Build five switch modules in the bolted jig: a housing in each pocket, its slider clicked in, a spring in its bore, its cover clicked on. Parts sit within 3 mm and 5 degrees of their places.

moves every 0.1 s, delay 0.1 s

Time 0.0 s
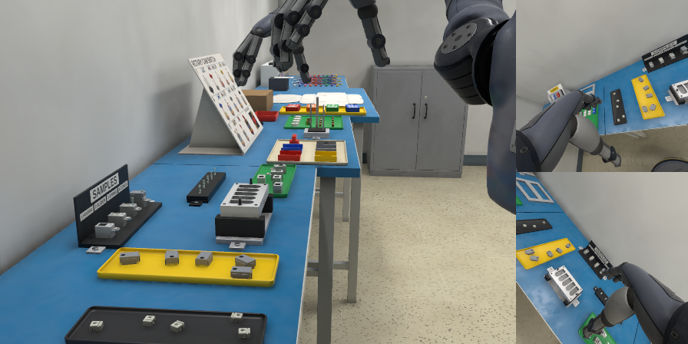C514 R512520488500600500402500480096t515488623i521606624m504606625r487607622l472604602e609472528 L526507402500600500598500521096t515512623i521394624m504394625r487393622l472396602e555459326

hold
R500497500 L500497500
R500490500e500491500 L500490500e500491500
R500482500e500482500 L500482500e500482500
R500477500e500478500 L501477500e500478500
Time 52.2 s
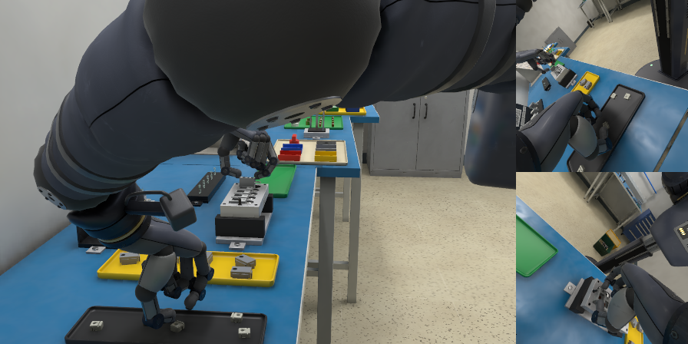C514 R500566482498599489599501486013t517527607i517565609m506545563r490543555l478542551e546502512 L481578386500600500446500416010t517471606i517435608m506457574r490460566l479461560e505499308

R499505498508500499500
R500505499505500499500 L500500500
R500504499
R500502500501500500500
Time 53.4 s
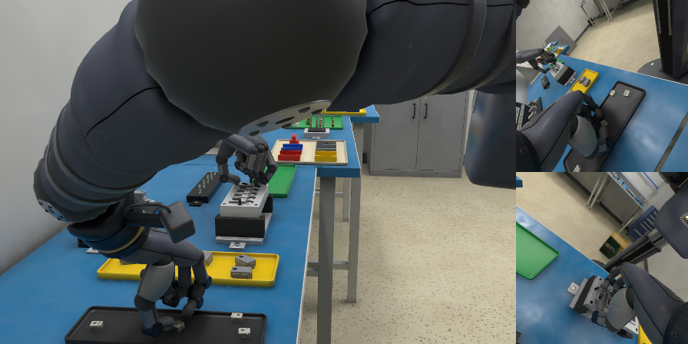C514 R499568481499600501599501486013t517527607i517565609m506545563r490543555l478542551e544502509 L481582386500600500447500415007t517469606i518437608m506457574r490460566l479461560e504500309

Li501505500
Li501505500
Lt500499500i500505500
Li500503500
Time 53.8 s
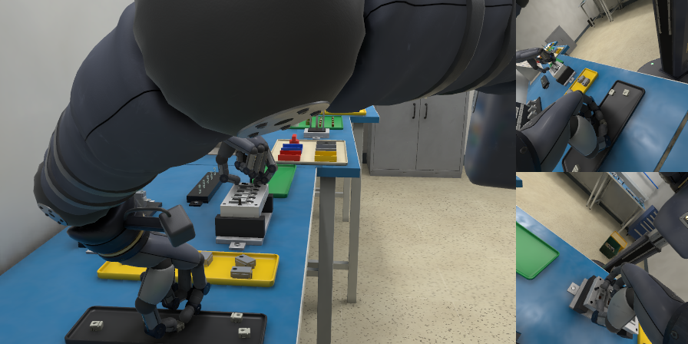C514 R499568481499600501599501486013t517527607i517565609m506545563r490543555l478542551e544502509 L481582386500600500447500415002t517467607i519443608m506457574r490460566l479461560e504500309

Lt500499498i500502498m500500499r500500499l500500499
L500501500t501495497i501504497m500500497r500500497l500500497
Rt500505497i502493497 L500500500t501493496i501507496
Rt500502499i501497499 L500496500m500500497r500500497
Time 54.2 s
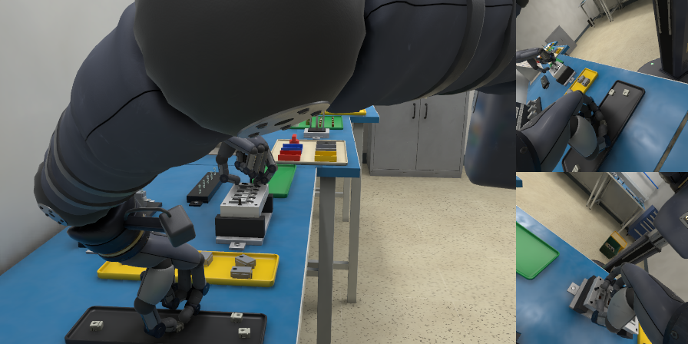C514 R499568481499600501599501486013t517527607i517565609m506545563r490543555l478542551e544502509 L481582386500600500447500415002t518466606i518443608m506457572r490460564l479461558e504500309

Rt500499500i500501500 L500492500t501492496i502508496m500500497r500500497l501500497
Rt500498500i499502500 L500488501m500500497r500500497
Rt499496501i499504500 L501485502500498500500m500500497r500500497
R500497500t499493501i499507500m500500502r500499502l500499501 L502479507500491500500m500500497r500500497l500500498
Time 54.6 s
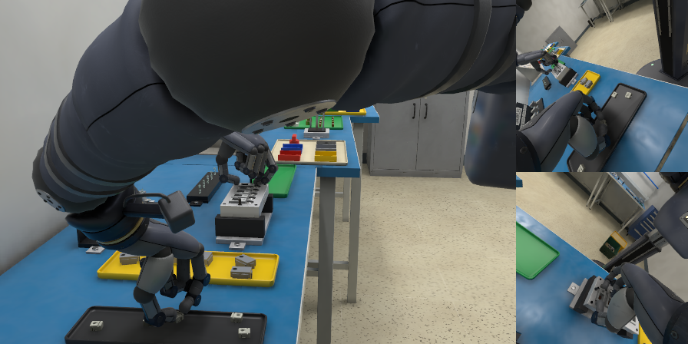C514 R499569481499600501599501486015t517526607i517567609m506545563r490543555l478542550e544502509 L481577387500600500448500415002t518466606i520443608m506457568r490460561l479461555e505499308

R500492499t499496499i499506499m500499506l501497503 L503475514500484500500
R501487500t500498499i500503499r500499505l500499504e500490501 L505475528500476500500m500500497r500499497l500499498e504498495
R501484500500502500500m500500506r500499504l501499503 L507477541500470500500e496489505
R500484501500509500500m500500506r500499507l501500506 L508482545500472500500e487484514
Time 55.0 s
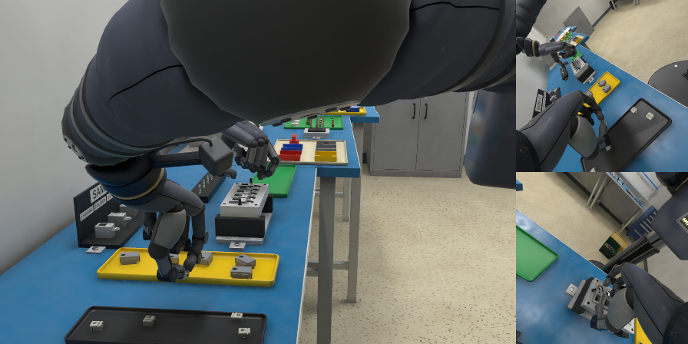C514 R500563481499600501599501485022t517521606i517572608m506544569r490541560l478540554e544499509 L483567398500600499479500402002t518466606i520443608m506456565r491460558l479460552e506496307

R500486503500516500500r500499505 L508486543500475500500m500499498r499499499l500499499
R501487505500521500500r500499505 L508490541500476500500
R503489510500527500500m500500501r500500502l500500502 L508492541501477500500e479493527
R505492516499532500500 L508494541501478500500m500499499r500498499l500499499e477502532
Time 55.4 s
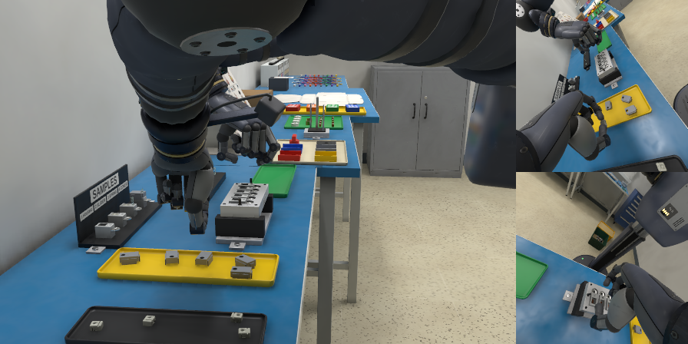C514 R500558483499600502589501455022t517521607i517572608m506544574r490540566l479539559e548497516 L486562416500600500515500401002t518466606i520443608m506456563r490459557l479459552e498491317

R506493520499534500500 L508495542500477500500e475510537
R508496526499538500500 L508495547500474500500
R509500530500542500500e541499537 L509497552501471500500
R511501535500545500500e547498537 L510498557501469501500
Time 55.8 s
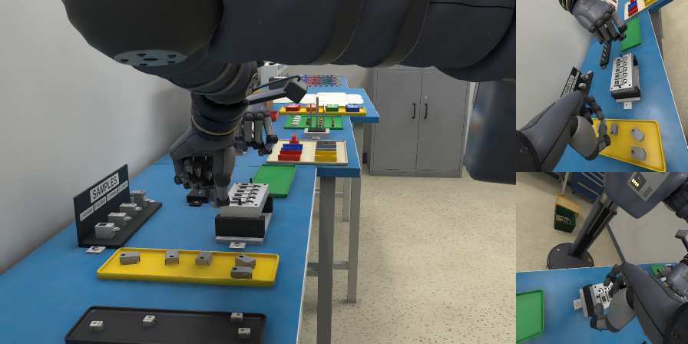C514 R503556494500600501550501414022t517521607i517572608m506544574r490541566l479539560e562497530 L490560437501600499550499413002t518466606i520443608m506455563r490457556l478458551e486494338

R511499537499548500500e552498535 L510499560500468501500
R511499538499550500500e556496531 L511499561500467500500
R512500537500550500500 L511500560501466500500
R512499536500550501500 L510499554501467501500e512504584
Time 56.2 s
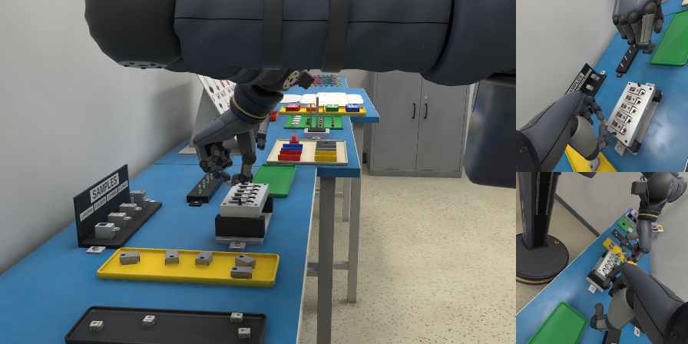C514 R508556510501600501478501402022t517521607i517572608m506544574r490541566l479539560e586495544 L494560463501600500585499448002t518466606i520443608m506455563r490457556l478458551e482497377

R511499536500550501500 L509500546500468501500e519503574
R511499536500550500500 L507503535500471501500
R510500535500550500500 L506508526500477500500
R508499529500547501500e536489502 L503510515500487500500
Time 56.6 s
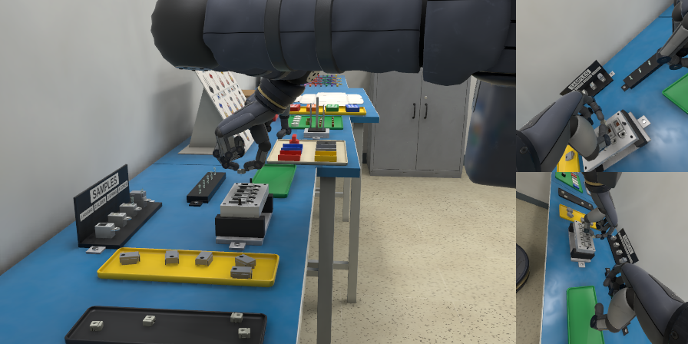C514 R513556527501600500417501445022t517521607i517572608m506544574r490541566l479539560e608492549 L497562480500600500599500488002t518466606i520443608m506455563r490457556l478458551e490501403

R506499522500542501500e525488500 L500510505
R505499519500538500500e516489499 L499508500
R505499517500534500500
R504499516500528500500 L500501500
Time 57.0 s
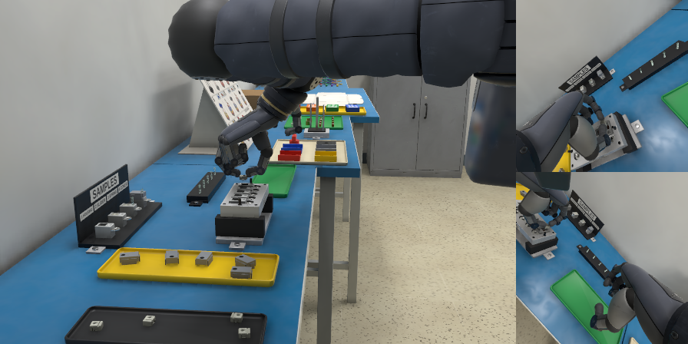C514 R515556535500600500400500499022t517521607i517572608m506544574r490541566l479539560e616488548 L498565481500600500600500492002t518466606i520443608m506455563r490457556l478458551e491503406

R503500513500516500500
R502500508
hold
R500500500
